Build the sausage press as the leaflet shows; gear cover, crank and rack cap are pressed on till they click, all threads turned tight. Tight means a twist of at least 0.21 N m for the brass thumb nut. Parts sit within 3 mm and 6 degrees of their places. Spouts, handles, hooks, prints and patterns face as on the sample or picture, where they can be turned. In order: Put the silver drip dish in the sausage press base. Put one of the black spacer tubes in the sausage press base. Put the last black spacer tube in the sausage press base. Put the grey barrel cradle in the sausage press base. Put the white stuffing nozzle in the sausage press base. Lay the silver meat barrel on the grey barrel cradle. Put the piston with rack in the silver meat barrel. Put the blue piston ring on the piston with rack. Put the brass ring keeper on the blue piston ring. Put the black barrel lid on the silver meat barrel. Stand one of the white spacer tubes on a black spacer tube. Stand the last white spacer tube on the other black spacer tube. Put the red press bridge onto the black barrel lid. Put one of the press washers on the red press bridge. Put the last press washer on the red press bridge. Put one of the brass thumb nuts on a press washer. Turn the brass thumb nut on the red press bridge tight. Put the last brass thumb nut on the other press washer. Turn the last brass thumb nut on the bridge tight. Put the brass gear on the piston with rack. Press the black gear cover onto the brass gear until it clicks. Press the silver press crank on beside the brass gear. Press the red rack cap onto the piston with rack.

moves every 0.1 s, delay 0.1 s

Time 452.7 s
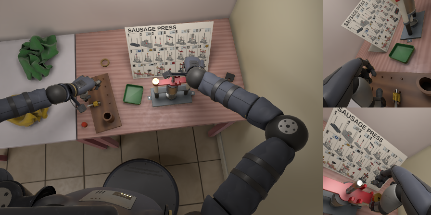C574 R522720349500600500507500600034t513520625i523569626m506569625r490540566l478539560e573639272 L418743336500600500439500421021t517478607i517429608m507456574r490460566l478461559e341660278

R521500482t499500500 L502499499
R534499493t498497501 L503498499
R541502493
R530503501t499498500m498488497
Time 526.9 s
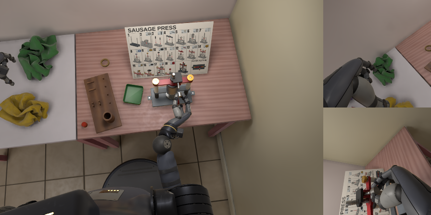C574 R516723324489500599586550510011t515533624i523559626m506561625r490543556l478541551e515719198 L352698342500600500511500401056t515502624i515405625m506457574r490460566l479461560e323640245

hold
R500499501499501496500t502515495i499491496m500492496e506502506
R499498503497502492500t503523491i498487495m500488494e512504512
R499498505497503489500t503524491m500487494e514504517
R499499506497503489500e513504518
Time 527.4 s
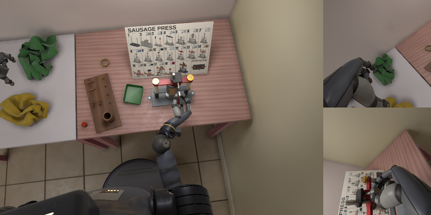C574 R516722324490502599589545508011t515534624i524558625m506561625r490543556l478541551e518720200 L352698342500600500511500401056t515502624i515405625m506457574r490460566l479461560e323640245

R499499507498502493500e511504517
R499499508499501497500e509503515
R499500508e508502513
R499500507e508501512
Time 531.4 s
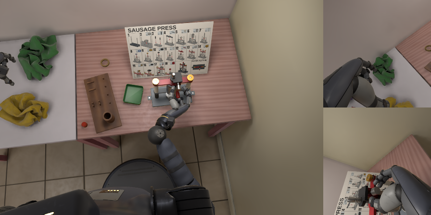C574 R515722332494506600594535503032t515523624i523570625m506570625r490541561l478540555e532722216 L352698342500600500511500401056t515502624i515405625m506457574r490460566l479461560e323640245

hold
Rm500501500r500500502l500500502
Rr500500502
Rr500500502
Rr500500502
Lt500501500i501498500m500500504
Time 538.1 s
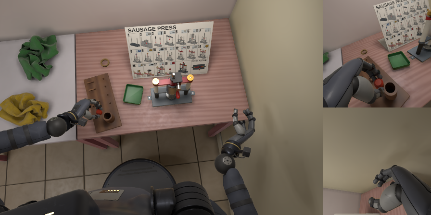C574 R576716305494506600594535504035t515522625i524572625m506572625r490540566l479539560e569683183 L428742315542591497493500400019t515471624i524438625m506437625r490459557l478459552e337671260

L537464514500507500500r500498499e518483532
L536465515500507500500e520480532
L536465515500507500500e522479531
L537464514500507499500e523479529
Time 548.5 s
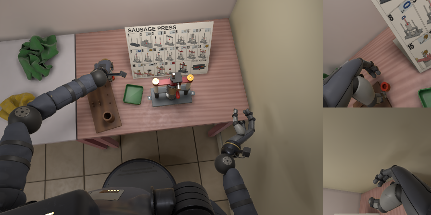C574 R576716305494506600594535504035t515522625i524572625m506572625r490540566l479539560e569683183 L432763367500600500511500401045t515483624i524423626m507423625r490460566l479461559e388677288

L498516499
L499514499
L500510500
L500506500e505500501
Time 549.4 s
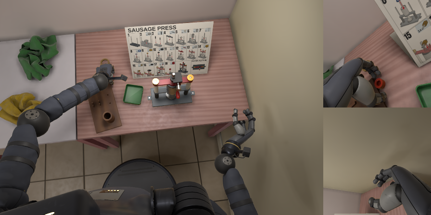C574 R576716305494506600594535504035t515522625i524572625m506572625r490540566l479539560e569683183 L431770367500600500511500401045t515483624i524423626m507423625r490460566l479461559e391680287

Rt500496500 Li500505500m500504500
R499500501500499499500 Lt500496500i500506500m500504500
R496500502500496496500 Lt500496500i500506500m500504500
R493499505500493493500 Li500506500m500504500
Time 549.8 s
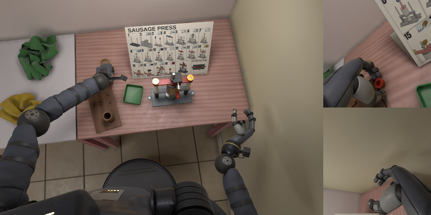C574 R575716305493506600594534505043t515517624i524576625m506576625r490540566l479539560e569683183 L431770367500600500511500401032t515477624i524431626m506429625r490460566l479461559e391680287

R487498508501487488500 Lt500496500i500506500m500504500
R482497512502482483500 Lt500496500i500506500m500504500
R479498513502479480500e508496508 Lt499496500i500506500m500504500
R478498514501478480500e511494511 Lt500501500i500501499m500504500
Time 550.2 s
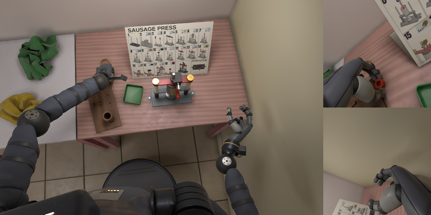C574 R569715309474508596596514525044t515517624i524576625m506576625r490540566l479539560e571683185 L431770367500600500511500401023t515473624i524437626m506434625r490460566l479461559e391680287

R478498514501478480500e513493513 Lt500501500m500504500
R478496515501478479500 Li499500499m500504500
R477495514501478479500 Lm500504500
R477495512502478480500 L500498500i500499500m500505500
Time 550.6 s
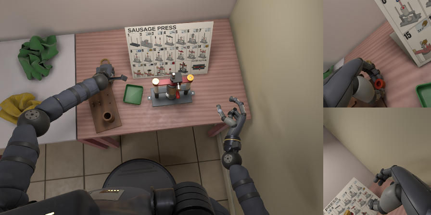C574 R558714315448520583583486555044t515517624i524576625m506576625r490540566l479539560e578678193 L431770367500600500511500401022t515474625i524437625m506438625r490460566l479461559e391680287

R477494510502478480500 L500492500t500493499i500501500m500501500r500500499
R477493509502478479500 L500485499499500500500t501488497i500503499m500502498r500500497l500500497
R476492509501478479500e519473529 L501476497497498497500
R475491507501478480500e513479525 L502470494493495492500t500490498i499505499m499506498r500500497l501500497
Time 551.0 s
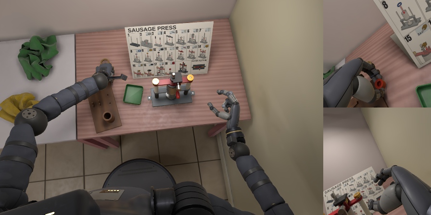C574 R549713319434534567558466574044t515517624i524576625m506576625r490540566l479539560e587669203 L432767366500600500511500401020t515472624i524437625m507439626r490460565l479461559e389678288

R476490505502478480500e512477524 L504466490489492487500t500489497i499507498m499507497r500500497l501499498
R476490504502478480500e512473527 L506466486485489483500t500488497i499508498m499508497r500500497l501499498
R477490503501480481500e509475526 L507467486484489483500t501485496m500508497r500500497l500500498
R478491501501481483500e506481520 L507470486485490483500t502483495i499508497m500509496r500500497l500500498
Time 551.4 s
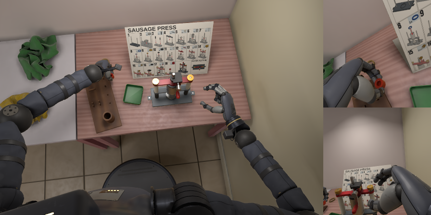C574 R537709321429557542514453587044t515517624i524576625m506576625r490540566l479539560e593656216 L434752361521596484523479405018t515471624i524438625m506439625r490460561l479460555e378670289

R480491500502482484500e503489516 L507472487486490484500t502481494i498509497l500500498
R481491499502484484500e502492513 L506474487486490485500r500499498l500499498
R481491499501484485500e502492513 L506475487487491486500r500499498l500499498
R480491499501484485500e501492518 L506477487487491485500t502482495
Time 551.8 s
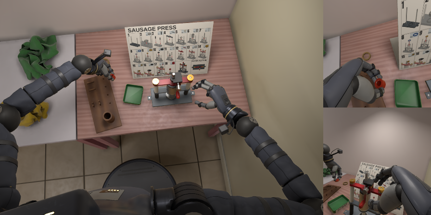C574 R530707320435571528484452586044t515517624i524576625m506576625r490540566l479539560e594653221 L438741356542586471528457414017t515471624i524438625m506439625r490460558l479460553e373668288

R479490499501483484500e501491520 L505478488487490485500t502484496i499508498r499499499l500499499
R478491499501482483500 L505479487486490484500
R476491499501480481500 L506479486484489482500t501488497i499506498m500507497r500499499
R473489498501479480500 L506481485483488481500t501487497r500498499
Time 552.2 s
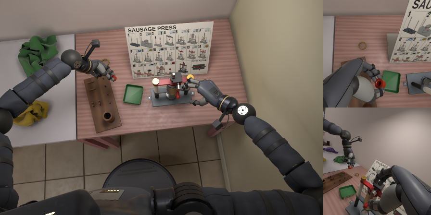C574 R520703319450586512448460576044t515517624i524576625m506576625r490540566l479539560e594647233 L441729349567564463527433431018t515471624i524438625m506439625r490459557l478458551e366669285

R469488499500478480500e494477544 L506483486482488480500t501485496i499507498m499508497
R465487501497480482500 L506485486482488480500t501486496i499506498m499507497
R459485507491486486500e474440567 L506486486483487480500t501487497
R458484512485494493500e462430567 L506488485483487480500t501486496i499507498m500508496
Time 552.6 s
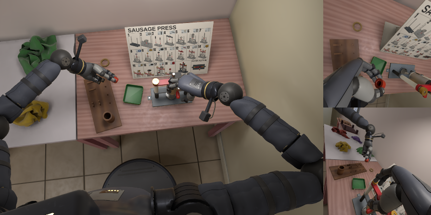C574 R509699319472596500422477558044t515517624i524576625m506576625r490540566l479539560e592639248 L445722344586536464517414453018t515471624i524438625m506439625r490457556l478458551e363672282

R463484517481505500500e460439554 L506488486483488480500t501487496m500507496
R469489517479514508500e469467535 L506489486483488480500m500507497
R478494514480519513500e481487521 L507489485483487480500t501486496
R485495514482521514500e488493513 L509490484483487480500
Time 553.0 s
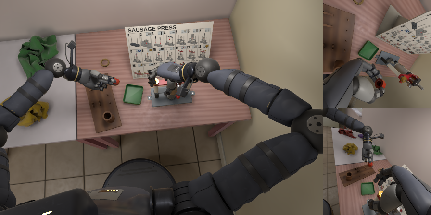C574 R493693324471593476424493564044t515517624i524576625m506576625r490540566l479539560e578617271 L447715338597502476496402478018t515471624i524438625m506439625r490457556l478458551e358680275

R487496513483521514500e491497510 L510490484483488480500t501487497
R486496513484521514500e492499509 L508490484483488480500t501486497i498507498
R485496512483521514500e494501508 L507490485483488480500t501487497
R484498511483521513500e495504508 L507491485483488481500t502485496m500508497
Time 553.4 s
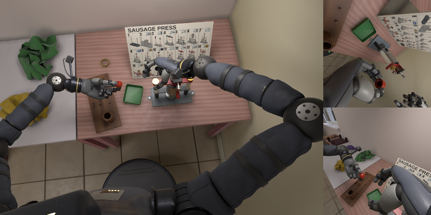C574 R486690330444576467448498585044t515517624i524576625m506576625r490540566l479539560e573615276 L451710332595470499470405500018t515471624i524438625m506439625r490457556l478458551e354689265

R481501509484520513500e495509510 L508491486485489483500t502484495i499508497m500509496
R477505505487517511500e496515511 L507492489488491487500t501487496i499507498m500507496
R475510499492511507500e497520511 L505494492492494490500
R476512495496505503500e496519511 L503497495495496494500m499507497
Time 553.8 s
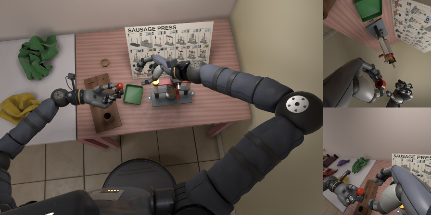C574 R477690334423557471473512596044t515517624i524576625m506576625r490540566l479539560e571619280 L454705327584451522447416514018t515471624i524438625m507439625r490457556l478458551e353696255

R482510495e494512510 Lt501487497i499506498
R488507496e495505507 L500499500499500499500
R495504498e498502503 L500500500
Re499500501
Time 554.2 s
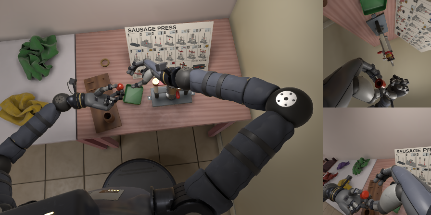C574 R469694332420553472477515596044t515517624i524576625m506576625r490540566l479539560e569624284 L454704327580447528442420516018t515471624i524438625m506439625r490457556l478458551e353698253

hold
hold
hold
R497501499e498500502
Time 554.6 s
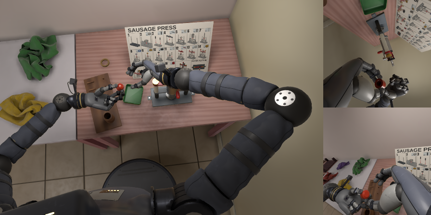C574 R469695332420553473477514596044t515517624i524576625m506576625r490540566l479539560e569624285 L454704326580447528442420516018t515471624i524438625m506439625r490457556l478458551e353698253

R495502498500501499500e497499503
R494503497499502499500e495498504
R495502497499502499500e495497503
R492504495499501499500e488490507
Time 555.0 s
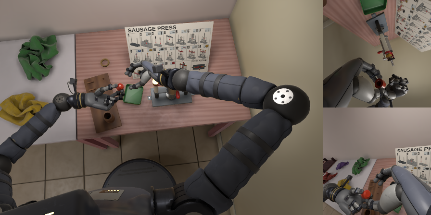C574 R467695332420554473478515596044t515517624i524576625m506576625r490540566l479539560e567623286 L454704327580447528442420516018t515471624i524438625m506439625r490457556l478458551e353698253

R487506493498501497500e462466517
R485508495499504496500e449458520
R486508498500504496500e461474514
R489508497e479494509
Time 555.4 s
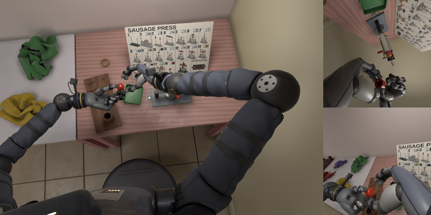C574 R461699329421557475483518597044t515517624i524576625m506576625r490540566l479539560e551611293 L454704327580447528442420516018t515471624i524438625m506439625r490457556l478458551e353698253

R492506497e490503507
R495506497e495506505
R497503499
hold
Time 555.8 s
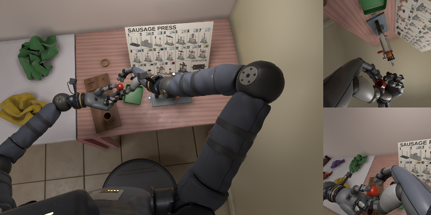C574 R458701329422557476483518597044t515517624i524576625m506576625r490540566l479539560e549612295 L454704326580447528442420516018t515471624i524438625m506439625r490457556l478458551e353698253

hold
hold
Rt500505500i500496500m500496500
Rt500506500
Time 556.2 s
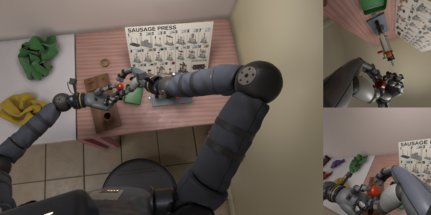C574 R458701328422557476483518597043t515517624i524576625m506576625r490540566l479539560e548612295 L454704326580447528442420516018t515471624i524438625m506439625r490457556l478458551e353698253

Rt500506500i500496500m500496500
R499500500t500505500i500496500m500496500
Rt500504500i500496500m500496500
Rt500504500i500496500m500496500
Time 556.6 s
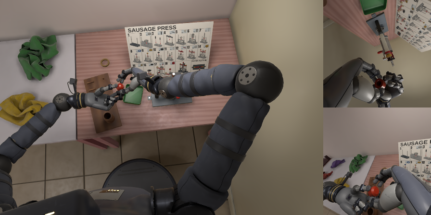C574 R458701329422557476483518597032t515524624i524571625m506571625r490540566l479539560e548612295 L454704327580447528442420516018t515471624i524438625m506439625r490457556l478458551e353698253

Rt500504500i500496500m500496500
Rt500500499i500496501m500496501
Rt500499499i500496500m500496500
Rt500499500i500495500m500495500
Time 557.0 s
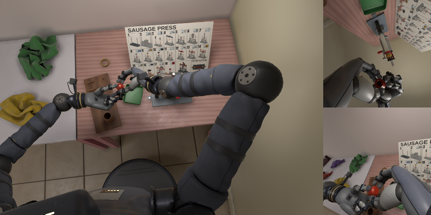C574 R458701329422557476483518597024t515526624i524566626m506565626r490540566l479539560e548612295 L454704327580447528442420516018t515471624i524438625m506439625r490457556l478458551e353698253

Ri500494500m500495500
Rt500499500m500495500
Rt500502500i499499500m500499500
Rt501511498i499497498m500497498r500500499l500500499
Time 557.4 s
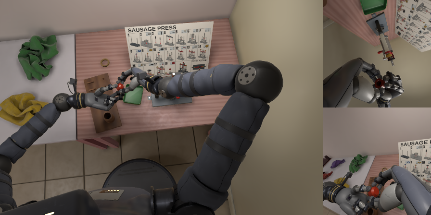C574 R458701329422557476483518597022t515524624i524561626m506561626r490540566l479539560e548612295 L454704326580447528442420516018t514471624i524438625m506439625r490457556l478458551e353699253

Rt502519495i498493497m500494496r500500497l501500497
Rt502522493i498490496m500490495
Rr500500497l501501497
Ri498488496m499489496r500500497l501501497
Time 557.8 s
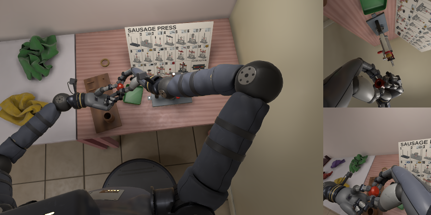C574 R458701329422557476483518597018t515528624i524562625m506561625r490540563l479539557e548612295 L454704327580447528442420516018t514471624i524438625m506439625r490457556l478458551e353698253

Rt502520494r500500497
Rr500500497l500500498
Rr500500497l500500498
hold
hold
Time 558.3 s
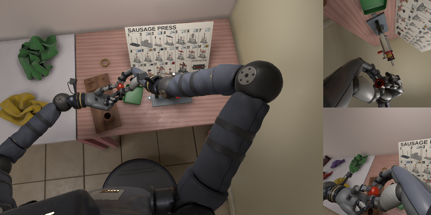C574 R458701329422557476483518597018t515528624i523561625m506560625r491540559l479540553e548612295 L454704326580447528442420516018t515471624i524438625m506439625r490457556l478458551e353698253

Rr499501498l500501499 Lt501494498i499503499m500504498
Lt499500500i500501500m500501500
Lt500501500i500499500m500498500
Rr500502499l500501499 Lt500502500i500497500m500497500
Lt500503500i500496500m500496500
Lt500507500i500492500m500490500r500501502l500501501
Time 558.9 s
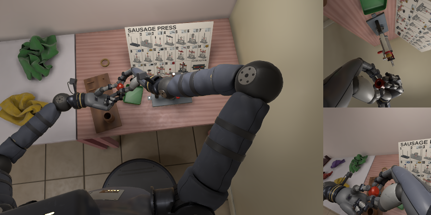C574 R458701329422557476483518597018t515528624i523561625m506560625r490542556l478541551e548612295 L454704327580447528442420516024t515474625i524435625m506436625r490457556l478458551e353698253

Lt500510500i500489500m500487500r500503503l500500503
Lt500508500r500502506l500501503
Lt500504500i500494500r500501504l501502506
hold
